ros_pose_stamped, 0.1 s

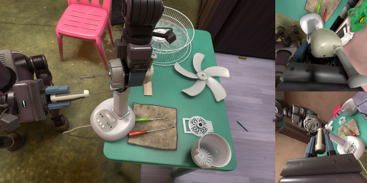R 522 334 1027, 22 98 -5, 70 -19 -69, 25. L 531 518 1053, 20 -15 -97, 96 -18 22, 74. Camera 788 368 1447, -42 30 -86, 43 90 10
right_pose: {position: {x: 0.5217, y: 0.3338, z: 1.0267}, orientation: {x: -0.693, y: -0.211, z: -0.338, w: 0.600}}
right_gripper: {position: 0.0249}
left_pose: {position: {x: 0.5312, y: 0.5183, z: 1.0533}, orientation: {x: 0.768, y: 0.628, z: 0.030, w: 0.120}}
left_gripper: {position: 0.0743}

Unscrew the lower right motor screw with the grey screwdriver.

right_pose: {position: {x: 0.5235, y: 0.3373, z: 1.0268}, orientation: {x: -0.642, y: -0.334, z: -0.441, w: 0.531}}
right_gripper: {position: 0.0000}
left_pose: {position: {x: 0.5305, y: 0.5125, z: 1.0555}, orientation: {x: 0.772, y: 0.623, z: 0.019, w: 0.129}}
left_gripper: {position: 0.0650}
